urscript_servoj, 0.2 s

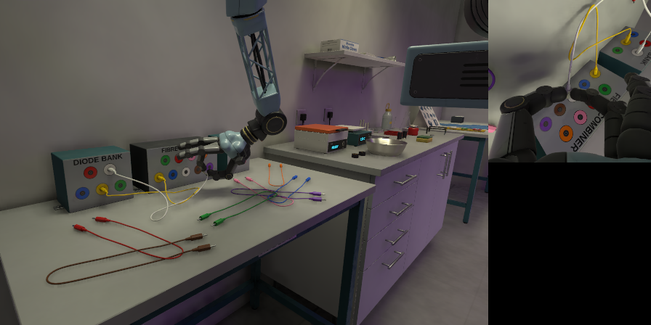R joints -25 69 -34 115 -40 -67 9, 766 71 71, 63 42 -65, 28 65 70, 4, tips 0 -17 158, 30 104 171, 0 11 161, -30 105 171. Torso joints 709. Camera 68 702 330, 62 -74 -24, -76 -65 2
servoj([-0.4380, 1.2044, -0.5928, 2.0128, -0.6894, -1.1635, 0.1538])
rq_move(248)
set_thumb([0.000, -0.017, 0.158])
set_index([0.030, 0.104, 0.171])
set_middle([0.000, 0.011, 0.161])
set_ring([-0.030, 0.105, 0.171])
set_torso([0.709])

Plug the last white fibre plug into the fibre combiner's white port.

servoj([-0.3186, 1.2715, -0.6103, 1.8503, -0.9544, -1.3558, 0.1638])
rq_move(255)
set_thumb([0.000, -0.001, 0.148])
set_index([0.030, 0.103, 0.172])
set_middle([0.000, -0.014, 0.144])
set_ring([-0.030, 0.105, 0.172])
